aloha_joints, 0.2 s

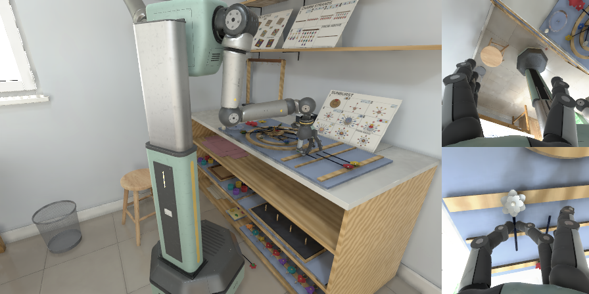R joints -9 -8 39 111 42 -92 -55, 299 -482 850, 13 -7 -99, 88 -45 15, 0, tips 0 -11 145, 23 83 144, 0 7 147, -23 79 145. L joints 161 52 -139 121 -84 39 -127, 410 330 1315, 0 0 -100, 0 -100 0, 126, tips 0 76 145, 23 -74 147, 0 -74 147, -23 -74 147. Torso joints 888. Base. Camera -782 -694 1308, 77 50 -38, 54 -84 -2
[2.815, 0.907, -2.421, 2.111, -1.461, 0.681, -2.214, 1.00, 0.000, 0.076, 0.145, 0.023, -0.074, 0.147, 0.000, -0.074, 0.147, -0.023, -0.074, 0.147, -0.150, -0.140, 0.688, 1.941, 0.734, -1.598, -0.956, 0.00, 0.000, -0.011, 0.145, 0.023, 0.083, 0.144, 0.000, 0.007, 0.147, -0.023, 0.079, 0.145, 0.888, 0.000, 0.000, 0.000]

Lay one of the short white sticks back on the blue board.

[2.815, 0.906, -2.421, 2.111, -1.461, 0.681, -2.214, 1.00, 0.000, 0.076, 0.145, 0.023, -0.074, 0.147, 0.000, -0.074, 0.147, -0.023, -0.074, 0.147, -0.149, -0.140, 0.689, 1.941, 0.734, -1.598, -0.956, 0.00, 0.000, -0.004, 0.142, 0.023, 0.088, 0.140, 0.000, -0.002, 0.142, -0.023, 0.079, 0.144, 0.888, 0.000, 0.000, 0.000]
